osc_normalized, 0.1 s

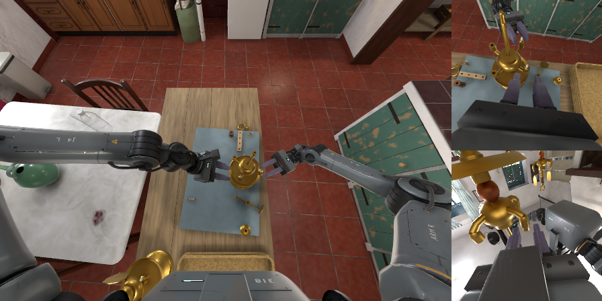R 362 -162 252, -42 87 25, -90 -44 0, 29. L 340 -1 303, -6 -70 -71, -100 9 -1, 29. Base. Head 0 69. Camera 216 0 853, 36 0 -93, 0 -100 0

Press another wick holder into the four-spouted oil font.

[0.046, -0.118, 0.009, -0.012, 0.002, -0.013, 0.39, 0.000, 0.000, 0.000, 0.000, 0.000, 0.000, 0.39, 0.000, 0.000, 0.000, 0.000, 0.000]
